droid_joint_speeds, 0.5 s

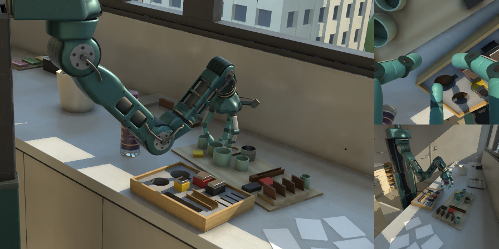R joints -12 37 101 21 -103 158, 553 135 1016, -2 -1 -100, -71 -70 2, 45, tips 0 -31 152, 27 15 152, -27 16 152. Torso joints 696. Base. Camera -145 -1353 1663, 34 87 -35, 94 -34 7

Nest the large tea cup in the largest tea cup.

[-0.06, 0.60, -1.13, 0.13, 0.43, -0.39, 0.70, 0.000, 0.000, 0.000, 0.000, 0.000, 0.000, 0.000, 0.000, 0.000, 0.000, 0.000, 0.000, 0.000]
